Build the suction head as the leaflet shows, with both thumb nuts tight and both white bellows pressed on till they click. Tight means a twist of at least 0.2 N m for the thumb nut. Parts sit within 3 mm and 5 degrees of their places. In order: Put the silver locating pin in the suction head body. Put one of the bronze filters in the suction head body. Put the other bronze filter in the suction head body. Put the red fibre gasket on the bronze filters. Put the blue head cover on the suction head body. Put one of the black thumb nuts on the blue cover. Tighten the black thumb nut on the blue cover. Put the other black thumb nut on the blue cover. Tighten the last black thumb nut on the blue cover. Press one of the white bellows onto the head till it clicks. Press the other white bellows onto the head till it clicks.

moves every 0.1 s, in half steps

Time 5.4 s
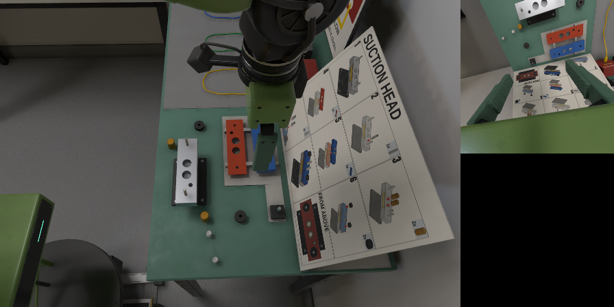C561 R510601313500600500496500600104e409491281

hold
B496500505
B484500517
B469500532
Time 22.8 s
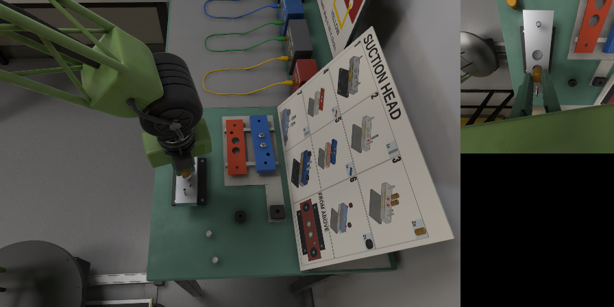C561 R477649319500600500595500530016e399504293

R501510502
R501514502
R500516500
R500520500
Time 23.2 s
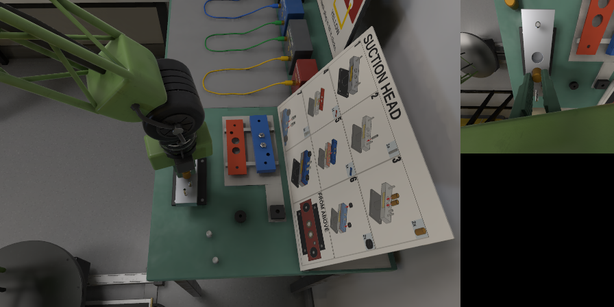C561 R477652319499600500595500530016e401505293

R500522500
R500512500
hold
hold
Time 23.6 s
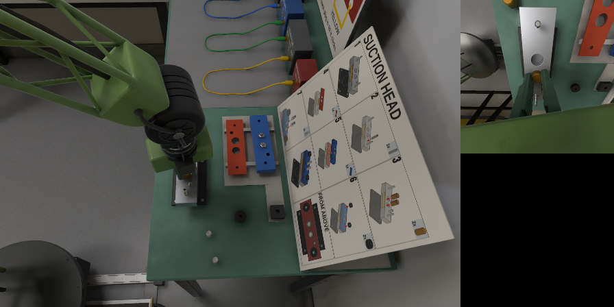C561 R477654319499600500595500530016e403506294

R500502500500502500514
hold
hold
hold
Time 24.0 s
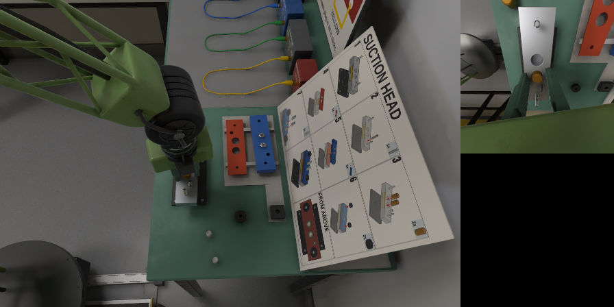C561 R478655319499600500596500529030e403506294

R500490500
R498476501
R490460517
R481444542500504500500
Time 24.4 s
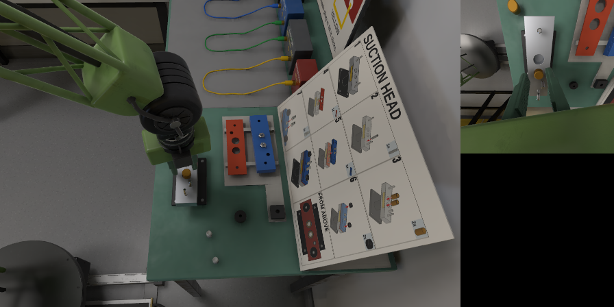C561 R476648322499600500596500529030e399504294

R469450569500510500500
R459476589500514500500
R457518593500514500500
R463552581500514500500
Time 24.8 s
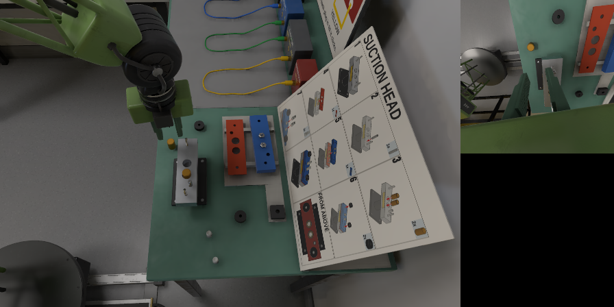C561 R467646340500600500598500519030e392502301

R473570558500510500500
R487574530
R496562508
R501542502
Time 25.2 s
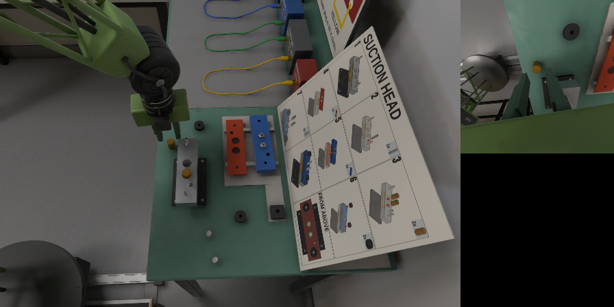C561 R465661346500600500599500516030e399508310

R498524501
R499510498
hold
hold
hold
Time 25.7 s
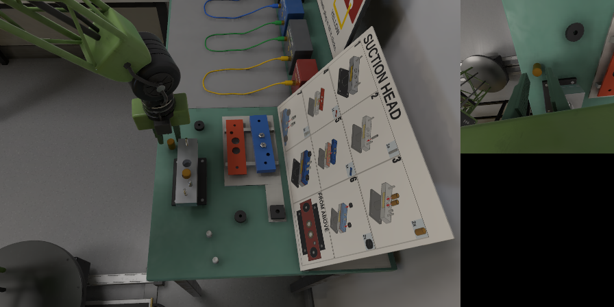C561 R465663346500600500599500516030e401510311

R500510500
R500518500
R501522502
R500520500
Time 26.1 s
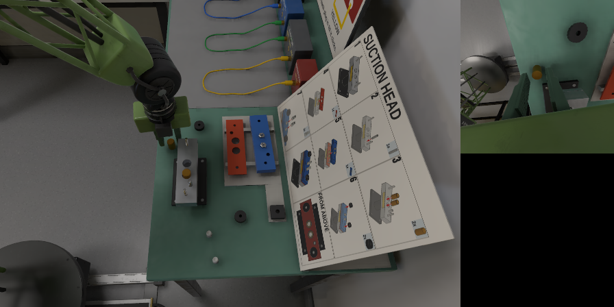C561 R465666346500600500599500516030e403511312

R500514500
hold
hold
R500498500500500500470
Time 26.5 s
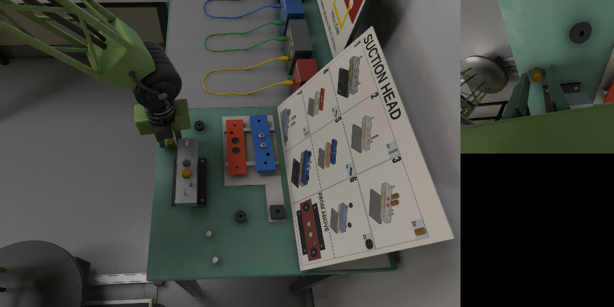C561 R465668346500600500599500516030e404512313

hold
hold
hold
hold
